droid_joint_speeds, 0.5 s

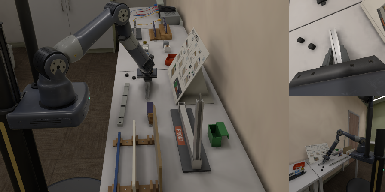R joints -40 73 73 91 31 51, 455 480 19, 4 70 -71, 100 -6 0, 22. Torso joints 586. Base. Camera 425 -1127 801, 0 87 -49, 100 -2 -4

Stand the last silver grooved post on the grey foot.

[0.11, -0.24, 0.02, -0.80, 0.23, 0.47, 1.00, 0.000, 0.000, 0.000, 0.000]
